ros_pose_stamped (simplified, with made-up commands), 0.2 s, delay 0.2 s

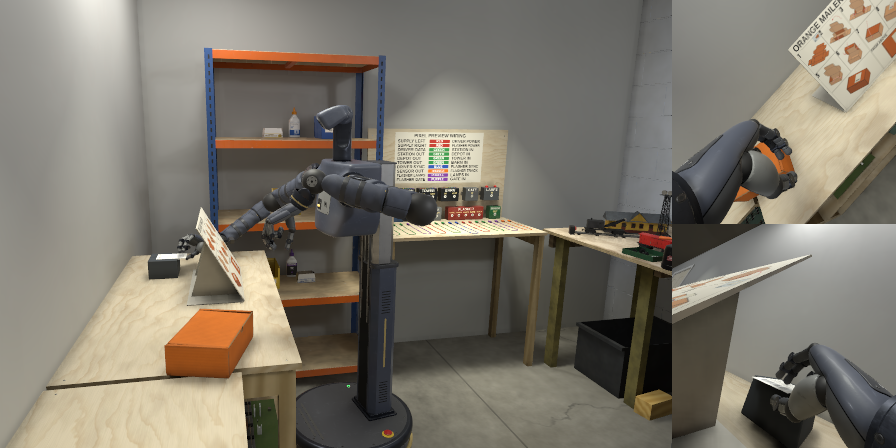R 606 -315 79, 61 65 -46, 52 12 85, 23, tips 15 28 125, 24 66 125, 6 65 125, -10 41 66, -22 39 59. L 391 343 248, 0 0 -100, -91 42 0, 24, tips 15 -27 125, 23 -66 126, 6 -67 126, -9 -40 66, -21 -39 60. Base. Camera 788 1742 607, -37 -91 -20, -93 38 1
right_pose: {position: {x: 0.6060, y: -0.3151, z: 0.0786}, orientation: {x: 0.430, y: 0.739, z: 0.506, w: 0.116}}
right_gripper: {position: 0.0229}
right_thumb: {thumb_x: 0.0153, thumb_y: 0.0277, thumb_z: 0.1247}
right_index: {index_x: 0.0236, index_y: 0.0657, index_z: 0.1253}
right_middle: {middle_x: 0.0061, middle_y: 0.0655, middle_z: 0.1253}
right_ring: {ring_x: -0.0096, ring_y: 0.0407, ring_z: 0.0656}
right_little: {little_x: -0.0216, little_y: 0.0389, little_z: 0.0594}
left_pose: {position: {x: 0.3915, y: 0.3425, z: 0.2480}, orientation: {x: 0.539, y: -0.842, z: -0.002, w: 0.001}}
left_gripper: {position: 0.0244}
left_thumb: {thumb_x: 0.0147, thumb_y: -0.0270, thumb_z: 0.1247}
left_index: {index_x: 0.0233, index_y: -0.0661, index_z: 0.1255}
left_middle: {middle_x: 0.0062, middle_y: -0.0667, middle_z: 0.1255}
left_ring: {ring_x: -0.0095, ring_y: -0.0400, ring_z: 0.0663}
left_little: {little_x: -0.0210, little_y: -0.0394, little_z: 0.0596}
base: {forward: 0.0000, left: 0.0000, turn_left: 0.000}

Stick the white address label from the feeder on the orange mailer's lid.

right_pose: {position: {x: 0.6091, y: -0.3114, z: 0.0777}, orientation: {x: 0.430, y: 0.738, z: 0.506, w: 0.117}}
right_gripper: {position: 0.0000}
right_thumb: {thumb_x: 0.0163, thumb_y: 0.0482, thumb_z: 0.1197}
right_index: {index_x: 0.0226, index_y: 0.0549, index_z: 0.1234}
right_middle: {middle_x: 0.0061, middle_y: 0.0546, middle_z: 0.1223}
right_ring: {ring_x: -0.0096, ring_y: 0.0407, ring_z: 0.0636}
right_little: {little_x: -0.0206, little_y: 0.0399, little_z: 0.0574}
left_pose: {position: {x: 0.3909, y: 0.3422, z: 0.2483}, orientation: {x: 0.539, y: -0.842, z: -0.002, w: 0.000}}
left_gripper: {position: 0.0241}
left_thumb: {thumb_x: 0.0148, thumb_y: -0.0269, thumb_z: 0.1247}
left_index: {index_x: 0.0233, index_y: -0.0662, index_z: 0.1256}
left_middle: {middle_x: 0.0062, middle_y: -0.0661, middle_z: 0.1258}
left_ring: {ring_x: -0.0095, ring_y: -0.0400, ring_z: 0.0662}
left_little: {little_x: -0.0207, little_y: -0.0394, little_z: 0.0597}
